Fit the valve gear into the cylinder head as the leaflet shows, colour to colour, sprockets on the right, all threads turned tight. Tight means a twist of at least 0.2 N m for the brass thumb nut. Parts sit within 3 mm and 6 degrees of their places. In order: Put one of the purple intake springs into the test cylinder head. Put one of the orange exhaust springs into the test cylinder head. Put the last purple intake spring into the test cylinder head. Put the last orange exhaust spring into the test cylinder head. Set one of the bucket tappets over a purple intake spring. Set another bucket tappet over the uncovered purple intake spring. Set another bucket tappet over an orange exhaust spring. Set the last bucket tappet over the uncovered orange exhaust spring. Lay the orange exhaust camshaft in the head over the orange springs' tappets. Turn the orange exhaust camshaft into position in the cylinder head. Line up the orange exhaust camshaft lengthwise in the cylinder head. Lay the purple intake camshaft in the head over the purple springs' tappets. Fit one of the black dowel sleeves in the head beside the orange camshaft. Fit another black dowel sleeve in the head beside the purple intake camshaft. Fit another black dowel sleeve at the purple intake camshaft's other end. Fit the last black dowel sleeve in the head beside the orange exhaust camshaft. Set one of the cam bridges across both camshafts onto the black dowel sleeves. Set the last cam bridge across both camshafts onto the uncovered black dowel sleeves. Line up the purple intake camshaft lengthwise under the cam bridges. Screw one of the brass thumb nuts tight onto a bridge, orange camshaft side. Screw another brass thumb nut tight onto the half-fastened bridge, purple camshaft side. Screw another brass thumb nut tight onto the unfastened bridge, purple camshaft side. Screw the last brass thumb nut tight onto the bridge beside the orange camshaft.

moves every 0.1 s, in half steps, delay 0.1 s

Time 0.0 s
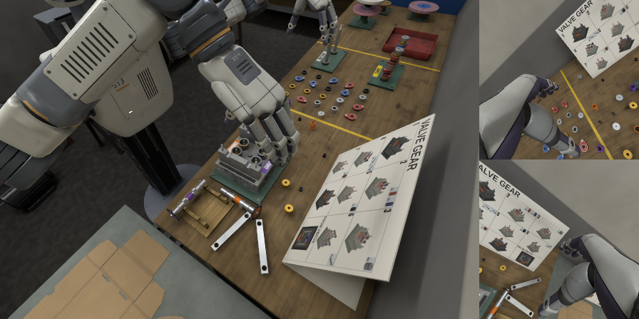C554 R504569313500600500579500439096t515488623i521606624m504606625r487607622l472604602e415560302 L546583421500600500421500561096t515512623i521394624m504394625r487393622l472396602e509586498

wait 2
R502502504504500498500
R504506509511500495500
R507512514521500492500
R508514521528500489500e489516483
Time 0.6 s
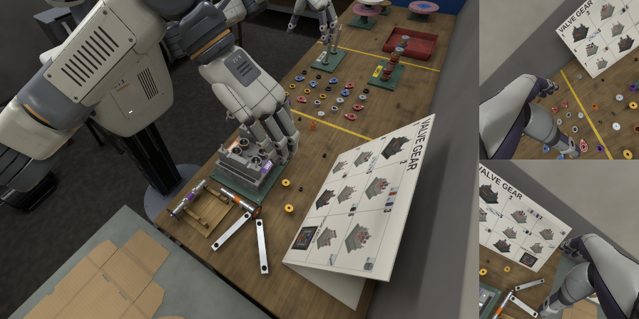C554 R504570314502600505580501439096t515488623i521606624m504606625r487607622l472604602e415561301 L546583421500600500421500561096t515512623i521394624m504394625r487393622l472396602e509586498

R509514527536500487500e486518480
R507512532544502485500e481526476
R506510539554504483500e480534472
R503504543563506483500e476540469
